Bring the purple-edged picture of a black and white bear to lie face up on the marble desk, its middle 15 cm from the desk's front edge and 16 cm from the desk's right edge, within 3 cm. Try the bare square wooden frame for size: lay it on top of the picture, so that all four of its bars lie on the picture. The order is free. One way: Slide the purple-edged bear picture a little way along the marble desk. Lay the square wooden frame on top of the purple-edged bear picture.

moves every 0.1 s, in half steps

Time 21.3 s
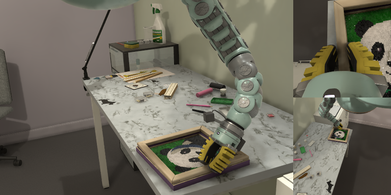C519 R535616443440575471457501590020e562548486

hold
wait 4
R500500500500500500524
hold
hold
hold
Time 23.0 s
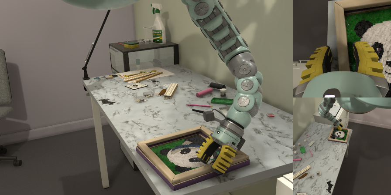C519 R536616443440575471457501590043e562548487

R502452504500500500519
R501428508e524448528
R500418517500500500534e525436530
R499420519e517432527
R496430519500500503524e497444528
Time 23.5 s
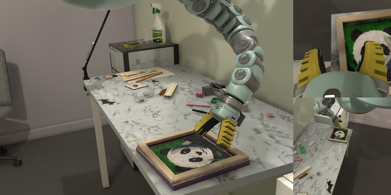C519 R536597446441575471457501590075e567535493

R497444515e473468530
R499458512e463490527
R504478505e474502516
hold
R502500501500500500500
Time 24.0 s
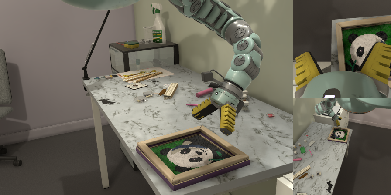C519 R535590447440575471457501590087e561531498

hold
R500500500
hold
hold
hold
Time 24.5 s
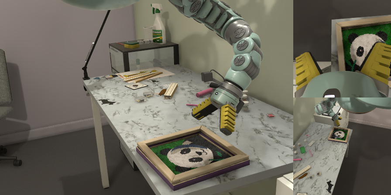C519 R535590448440575471457501590087e561531498

hold
hold
hold
hold
hold
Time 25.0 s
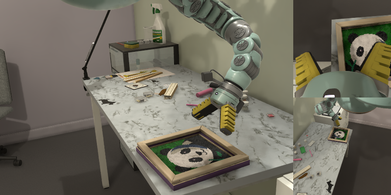C519 R535590448440575471457501590087e561531498

done
